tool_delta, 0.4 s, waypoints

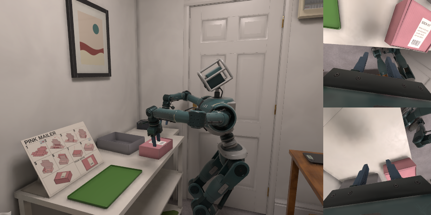R 14 411 1682, -15 99 -8, 81 8 -58, 50. L -34 422 1219, 11 97 24, 39 -26 88, 50. Base. Camera 574, 0 17 99, 100 1 0

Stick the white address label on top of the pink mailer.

R500500500500500500500 L500497499500499503500 B500500500
